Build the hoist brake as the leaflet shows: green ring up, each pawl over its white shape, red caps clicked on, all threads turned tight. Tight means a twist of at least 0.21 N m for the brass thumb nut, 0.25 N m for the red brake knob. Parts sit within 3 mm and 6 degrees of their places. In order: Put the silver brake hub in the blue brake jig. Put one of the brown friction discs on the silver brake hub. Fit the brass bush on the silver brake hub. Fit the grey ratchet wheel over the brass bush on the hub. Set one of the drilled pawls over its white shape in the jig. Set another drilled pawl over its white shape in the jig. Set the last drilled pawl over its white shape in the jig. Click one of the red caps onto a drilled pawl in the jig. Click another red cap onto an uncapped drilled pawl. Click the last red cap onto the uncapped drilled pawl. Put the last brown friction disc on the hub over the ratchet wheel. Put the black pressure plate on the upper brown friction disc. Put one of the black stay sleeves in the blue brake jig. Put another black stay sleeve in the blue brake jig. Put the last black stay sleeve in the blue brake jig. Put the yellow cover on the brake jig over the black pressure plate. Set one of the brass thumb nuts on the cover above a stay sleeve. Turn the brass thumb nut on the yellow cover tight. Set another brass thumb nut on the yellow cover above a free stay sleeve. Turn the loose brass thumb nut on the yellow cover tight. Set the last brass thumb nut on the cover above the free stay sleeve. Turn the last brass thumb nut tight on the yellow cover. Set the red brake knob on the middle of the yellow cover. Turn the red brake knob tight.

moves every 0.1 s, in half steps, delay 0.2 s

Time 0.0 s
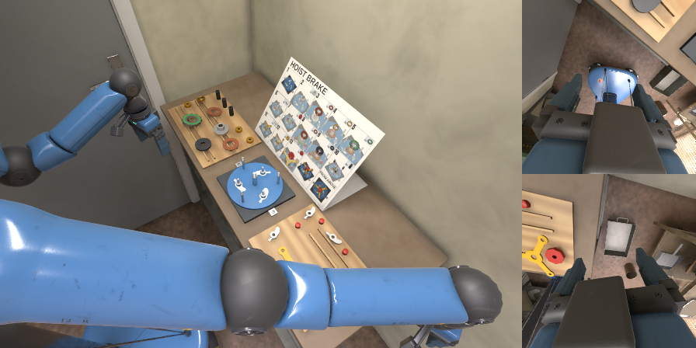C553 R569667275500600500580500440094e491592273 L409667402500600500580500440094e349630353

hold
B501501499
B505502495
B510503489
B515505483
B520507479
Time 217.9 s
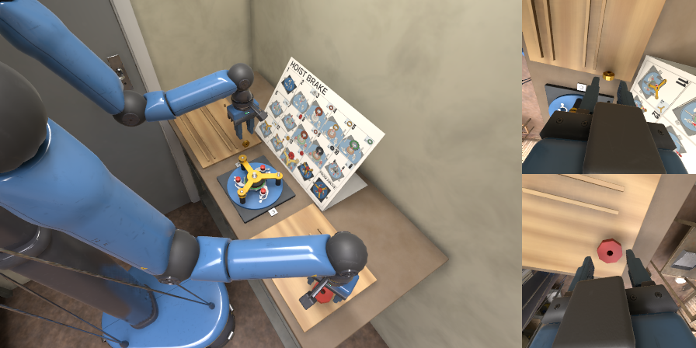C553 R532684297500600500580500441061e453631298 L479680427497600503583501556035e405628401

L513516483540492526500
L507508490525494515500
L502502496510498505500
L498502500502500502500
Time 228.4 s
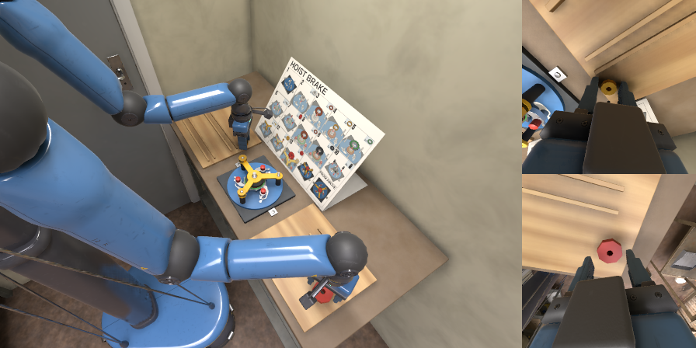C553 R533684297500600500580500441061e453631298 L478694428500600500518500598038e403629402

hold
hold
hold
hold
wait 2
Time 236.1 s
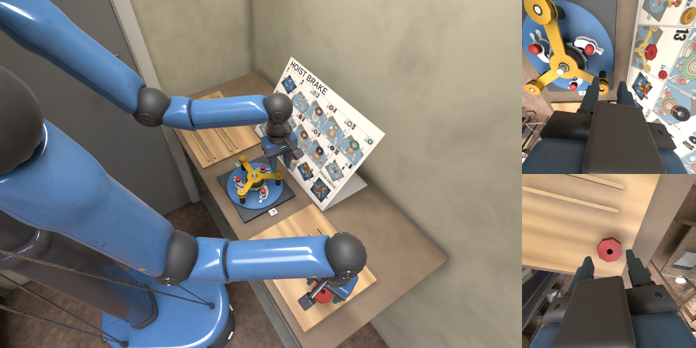C553 R532683297500600500580500441061e453631298 L509676387506600495593497535034e425618390

L530512460515500513500
L513510447520500503500
L493510450518500491500
L472510470509500483500
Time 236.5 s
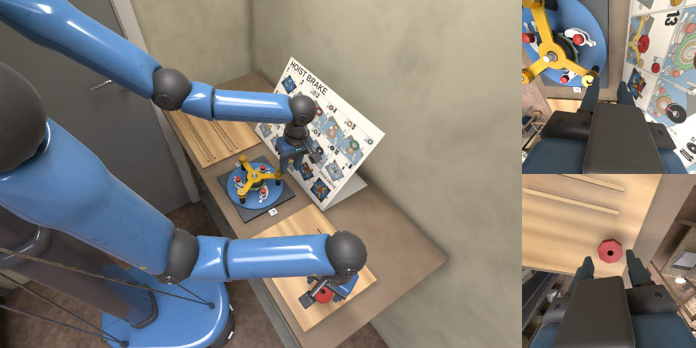C553 R533684298500600500581500441061e453631298 L516677384494600500593506536034e441604389

L460508496499500482500
L458510536489500485500
L470512564482500493500
L499516560482500505500
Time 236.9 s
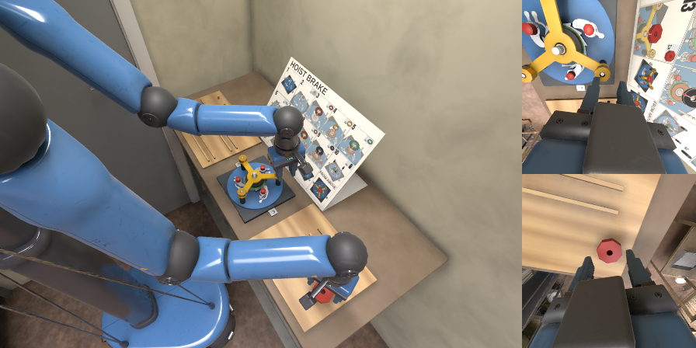C553 R532684297500600500580500441061e453631298 L511676380505600504594494535034e431613385

L526516535487500515500
L536516500499500520500
L532514472511500517500
L519512451518500507500
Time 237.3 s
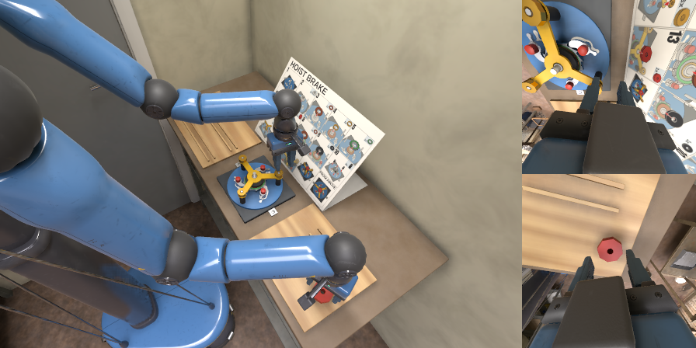C553 R532683297500600500580500441061e453631298 L512677388499600493593503536035e431613392

L503510444520500495500
L480510459513500487500
L465508480505500480500
L459510520493500482500
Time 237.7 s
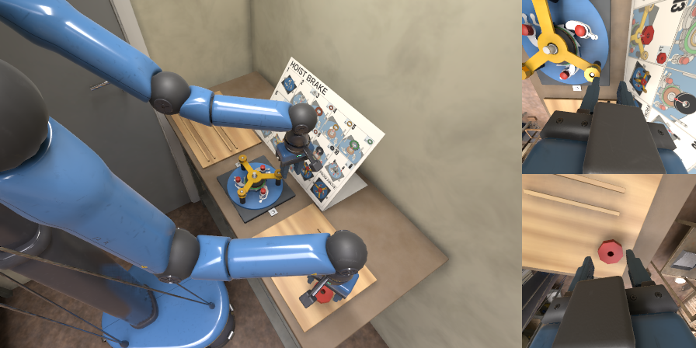C553 R533684298500600500581500441061e453631299 L515677380496600505594502535034e441604385

L461512558481500489500
L486514567478498501500
L517518549483500513500
L533516514495500518500
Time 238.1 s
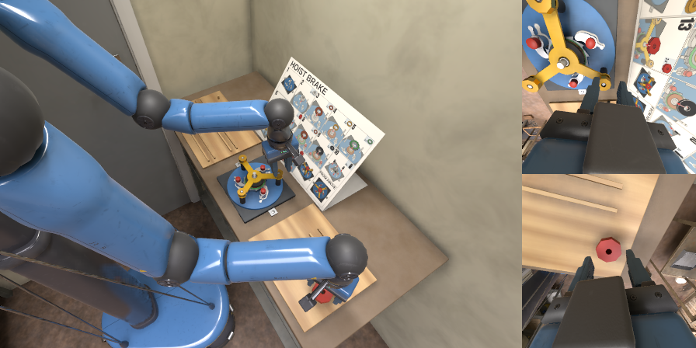C553 R532684296500600501580500441061e453631298 L509676385507600499593494535034e426618388

L539514480507500518500
L528512456517500511500
L511512445522500501500
L491510454517500489500
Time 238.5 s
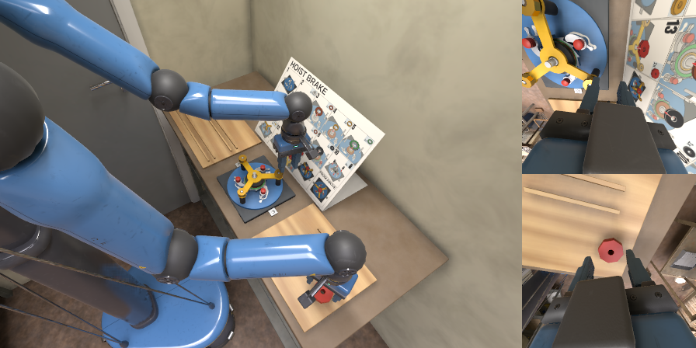C553 R532683298500600500581500441061e453631298 L515677386494600496593507536035e439606391

L470510474507500480500
L458508506495500480500
L456510545485500487500
L474514566480498495500
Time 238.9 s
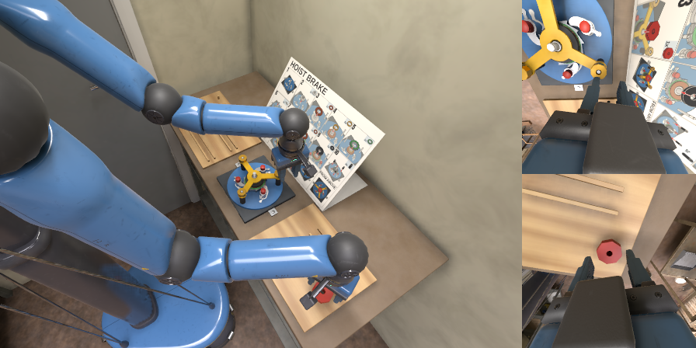C553 R533684297500600500580500441061e453631298 L513677379502600507594495535033e434610384

L507516556480498507500
L524516537487500513500
hold
hold
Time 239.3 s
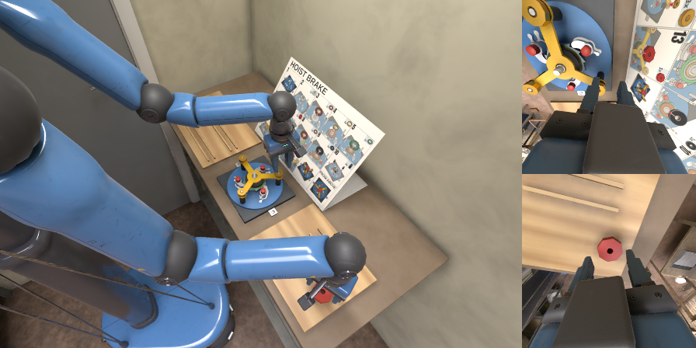C553 R532683297500600500580500441061e453631298 L511677388503600493593500536034e428616391

L499512510
hold
L506512502506500504500
L521512485511500511500
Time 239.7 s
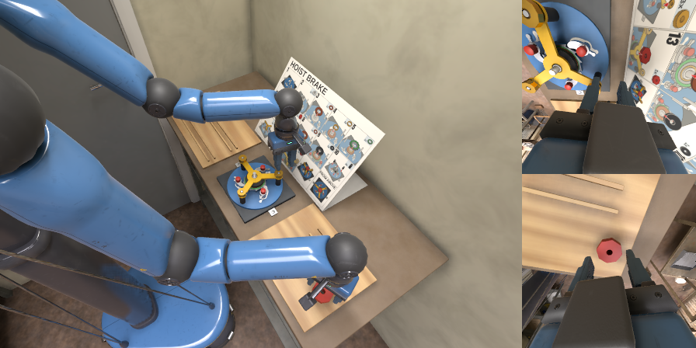C553 R532684297500600500580500441061e453631298 L512677389500600491594503535034e432613393

L530512464515500511500
L519510445518500505500
L503510444520500495500
L480510461513500485500
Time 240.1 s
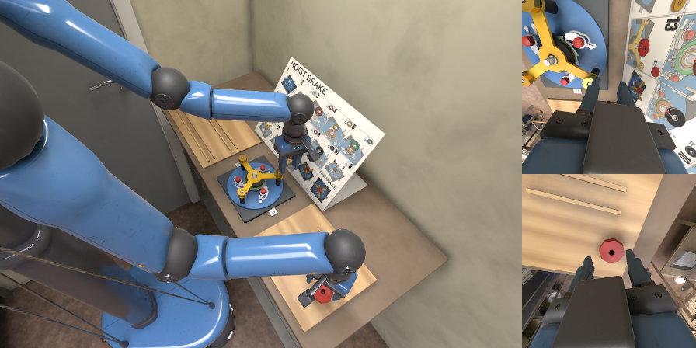C553 R532683298500600500581500441061e453631299 L515677385494600499593506536034e440604390

L463508488503500480500
L458508530489500483500
L464510564481500491500
L492514565480500503500
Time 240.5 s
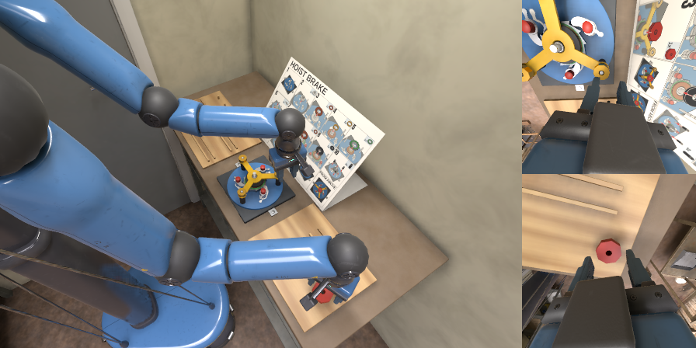C553 R533684297500600500580501441061e453631298 L512677379504600506594494535034e432613384

L522516541485500513500
L536516504497500518500
L537514476509500518500
L523512455517500509500
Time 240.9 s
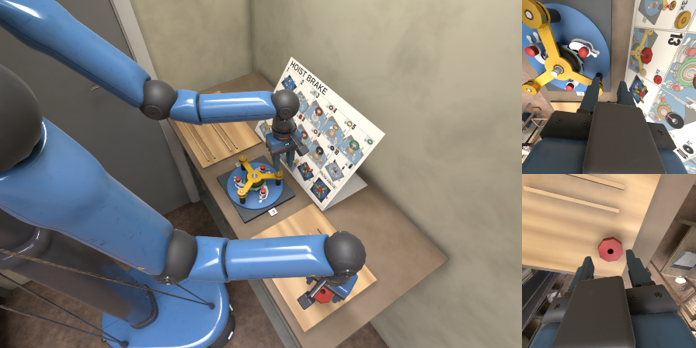C553 R532683297500600500580500441061e453631298 L512677389500600493593502535035e430614392

L507510446520500499500
L487510457515500489500
L469508476507500482500
L458508508495500482500
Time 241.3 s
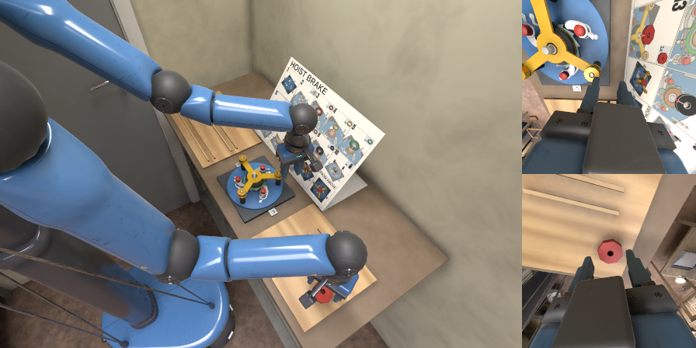C553 R533684297500600500580500441061e453631298 L516678380495600505594503535034e441603386

L457510551483500487500
L478512567480498495500
L509516554482498509500
L531516524491500517500
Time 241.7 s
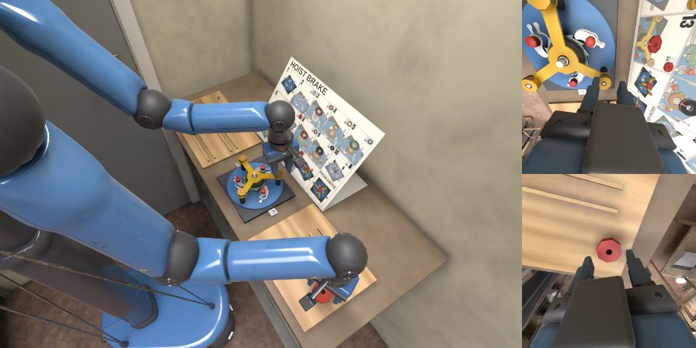C553 R532684297500600500580500441061e453631298 L508677384506600500593494535034e426617388

L538514492503500518500
L530512466513500515500
L515510447518500505500
L497506448518502495500
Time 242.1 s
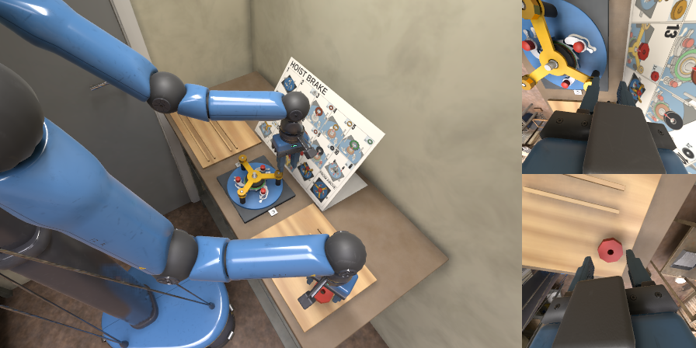C553 R532683297500600500581500441061e453631298 L515678387495600496593506536034e437608391

L476498469509500489500
L461492490499500488500
L461490512492500492500
L467498522490498497500
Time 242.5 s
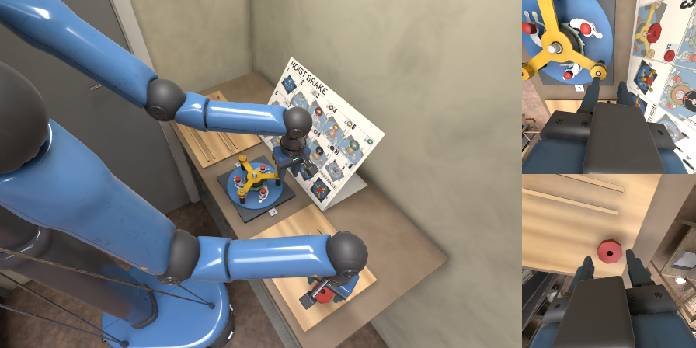C553 R533684297500600500580500441061e453631298 L513677379498600506594500535034e437608384

L483514515
L496524504498500500500
L500518500
hold
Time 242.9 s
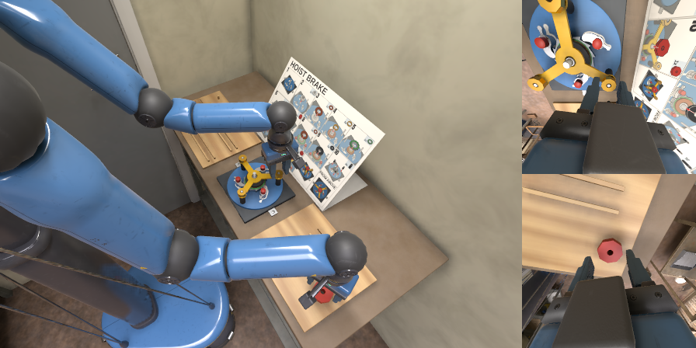C553 R532683297500600500580500441061e453631298 L507678382501600500593499536034e427616387

hold
hold
hold
hold
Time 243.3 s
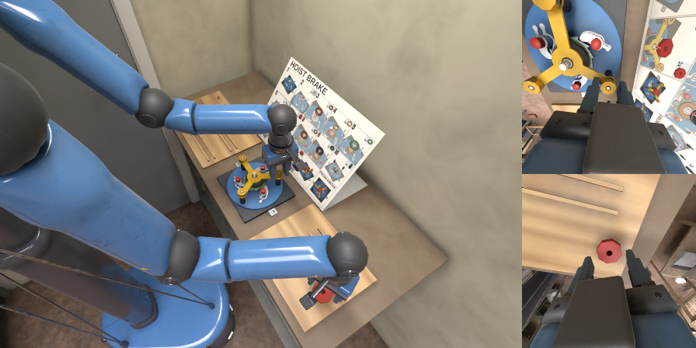C553 R533684297500600500580500441061e453631298 L507680382501600500593499536034e427616387

hold
L500500500
hold
hold
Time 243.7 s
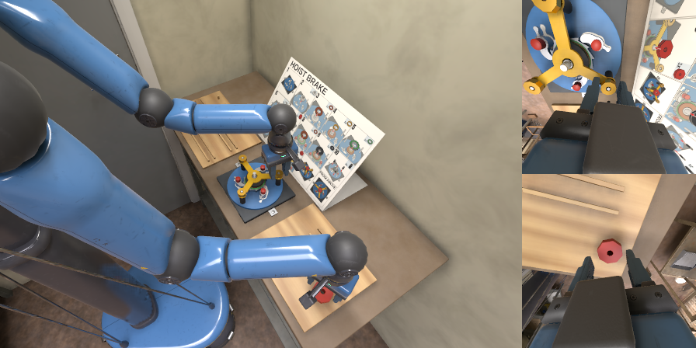C553 R533684297500600500580500441061e453631298 L507680382501600500593499536034e427616387

hold
L500500502500500500479
L500500500
hold
hold
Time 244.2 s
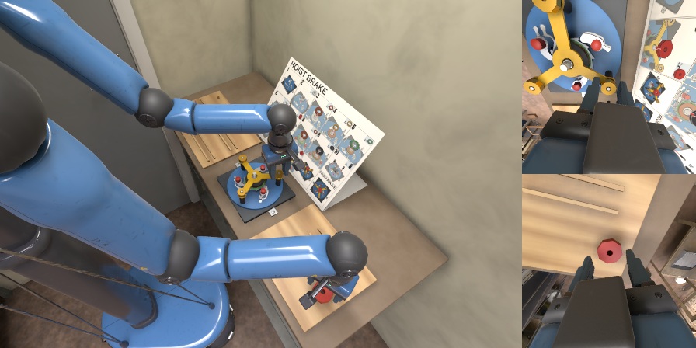C553 R533684297500600500580500441061e453631298 L507680382501600500593499536034e427616387

hold
hold
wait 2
L500500500500516500500
L500500500500534500500
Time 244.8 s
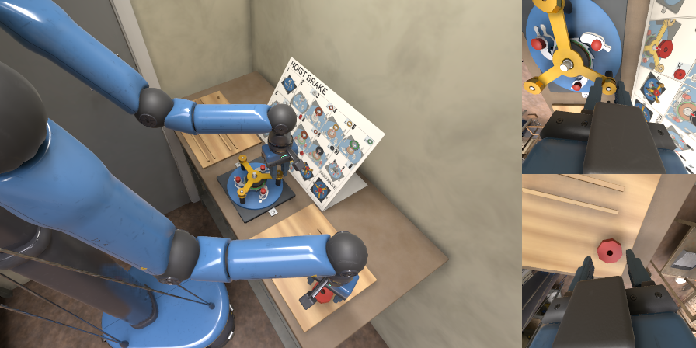C553 R533684297500600500580500441061e453631298 L507680382500600500593500536026e427616387

L500500500500540500500
L500500500500538500500
L500500500500526500500
hold
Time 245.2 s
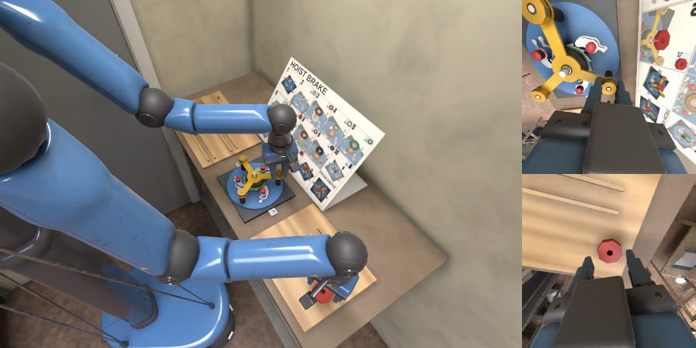C553 R533684297500600500580500441061e453631298 L507680382500600500598500518027e427616387

hold
L500500500500518500500
L500500500500534500500
L500500500500538500500
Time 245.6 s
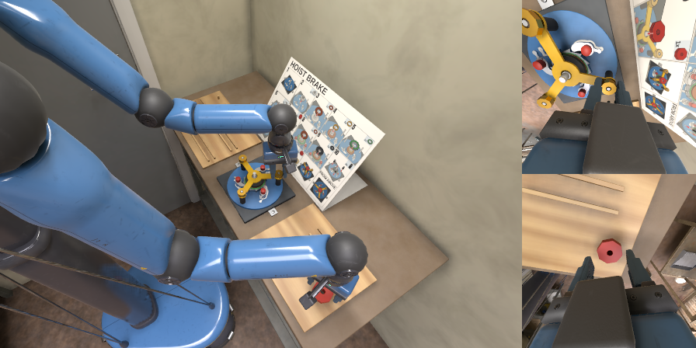C553 R533684297500600500580500441061e453631298 L507680382500600500600500508027e427616387

L500500500500536500500
L500500500500522500500
hold
hold
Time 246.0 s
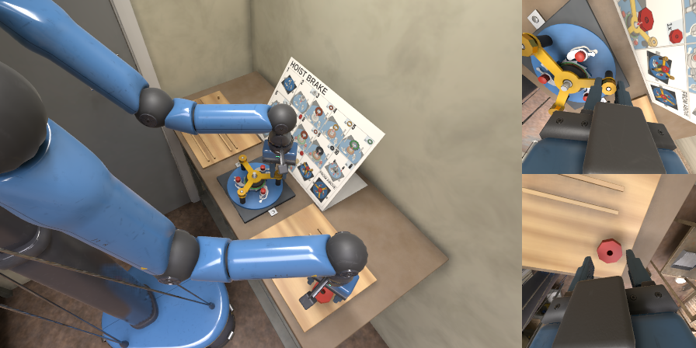C553 R533684297500600500580500441061e453631298 L507680382500600500598500482026e427616387

L500500502500516500500
L500500502500532500500
L500498500500536500500
L500498498500532500500
